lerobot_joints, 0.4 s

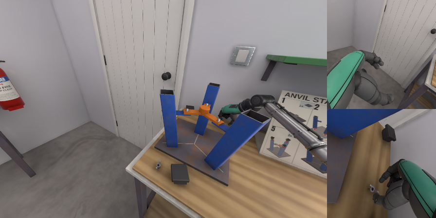R joints 47 66 -14 82 69 -66 -33, 603 -523 56, 13 -28 -95, 91 42 -1, 16, tips 15 25 124, 15 69 125, 6 44 74, -10 40 66, -21 39 59. L joints -6 29 72 130 102 -92 29, 339 385 180, 26 -77 -58, -96 -25 -11, 72, tips 15 -4 124, 23 -90 125, 7 -90 126, -10 -40 66, -22 -39 59. Torso joints 150. Base. Head -15 16. Camera 205 -24 412, 83 -25 -50, -25 -97 6
{"right_j1.pos": 46.9, "right_j2.pos": 66.1, "right_j3.pos": -13.9, "right_j4.pos": 81.6, "right_j5.pos": 69.3, "right_j6.pos": -66.0, "right_j7.pos": -33.3, "right_grip.pos": 17, "right_thumb_x.pos": 15.0, "right_thumb_y.pos": 24.8, "right_thumb_z.pos": 124.1, "right_index_x.pos": 15.4, "right_index_y.pos": 68.8, "right_index_z.pos": 125.2, "right_middle_x.pos": 6.4, "right_middle_y.pos": 43.6, "right_middle_z.pos": 74.2, "right_ring_x.pos": -9.9, "right_ring_y.pos": 40.3, "right_ring_z.pos": 65.9, "right_little_x.pos": -21.3, "right_little_y.pos": 39.2, "right_little_z.pos": 59.4, "left_j1.pos": -5.6, "left_j2.pos": 29.0, "left_j3.pos": 71.7, "left_j4.pos": 130.4, "left_j5.pos": 102.1, "left_j6.pos": -91.7, "left_j7.pos": 28.7, "left_grip.pos": 75, "left_thumb_x.pos": 14.9, "left_thumb_y.pos": -3.7, "left_thumb_z.pos": 124.5, "left_index_x.pos": 23.4, "left_index_y.pos": -90.4, "left_index_z.pos": 125.5, "left_middle_x.pos": 6.6, "left_middle_y.pos": -90.0, "left_middle_z.pos": 125.6, "left_ring_x.pos": -9.6, "left_ring_y.pos": -40.3, "left_ring_z.pos": 65.7, "left_little_x.pos": -21.5, "left_little_y.pos": -39.3, "left_little_z.pos": 59.5, "t1.pos": 149.9, "forward.pos": 0.0, "left.pos": 0.0, "turn_left.pos": 0.0, "pan.pos": -14.9, "tilt.pos": 15.9}

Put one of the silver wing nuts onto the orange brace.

{"right_j1.pos": 45.4, "right_j2.pos": 65.6, "right_j3.pos": -14.0, "right_j4.pos": 81.0, "right_j5.pos": 68.8, "right_j6.pos": -64.3, "right_j7.pos": -33.3, "right_grip.pos": 17, "right_thumb_x.pos": 15.1, "right_thumb_y.pos": 25.0, "right_thumb_z.pos": 124.1, "right_index_x.pos": 15.2, "right_index_y.pos": 69.1, "right_index_z.pos": 125.2, "right_middle_x.pos": 5.9, "right_middle_y.pos": 43.5, "right_middle_z.pos": 74.3, "right_ring_x.pos": -10.0, "right_ring_y.pos": 40.3, "right_ring_z.pos": 66.3, "right_little_x.pos": -20.7, "right_little_y.pos": 39.1, "right_little_z.pos": 59.4, "left_j1.pos": -5.6, "left_j2.pos": 29.0, "left_j3.pos": 71.6, "left_j4.pos": 130.4, "left_j5.pos": 102.1, "left_j6.pos": -91.7, "left_j7.pos": 28.7, "left_grip.pos": 75, "left_thumb_x.pos": 14.9, "left_thumb_y.pos": -4.0, "left_thumb_z.pos": 124.5, "left_index_x.pos": 24.2, "left_index_y.pos": -90.5, "left_index_z.pos": 125.5, "left_middle_x.pos": 6.5, "left_middle_y.pos": -90.2, "left_middle_z.pos": 125.6, "left_ring_x.pos": -9.6, "left_ring_y.pos": -40.3, "left_ring_z.pos": 65.8, "left_little_x.pos": -21.0, "left_little_y.pos": -39.0, "left_little_z.pos": 59.5, "t1.pos": 149.9, "forward.pos": -0.1, "left.pos": 0.0, "turn_left.pos": 0.0, "pan.pos": -14.9, "tilt.pos": 16.0}
